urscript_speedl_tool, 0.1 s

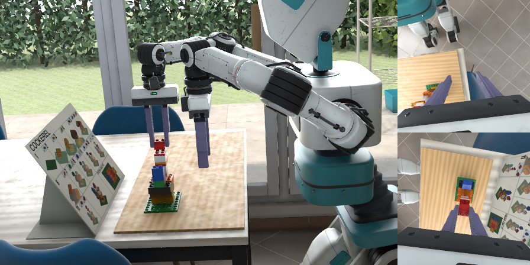R -153 551 1656, 0 100 0, -100 0 6, 31. L -23 513 1406, 0 100 0, -6 0 -100, 76. Base. Camera 733, -2 30 95, 100 7 0

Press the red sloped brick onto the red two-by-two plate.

speedl(in_tool([0.036, 0.004, 0.010, 0.00, 0.00, 0.00]), a=5) # right
rq_move(213) # right
speedl(in_tool([0.000, 0.000, 0.000, 0.00, 0.00, 0.00]), a=5) # left
rq_move(104) # left
set_base([0.000, 0.000, 0.00])
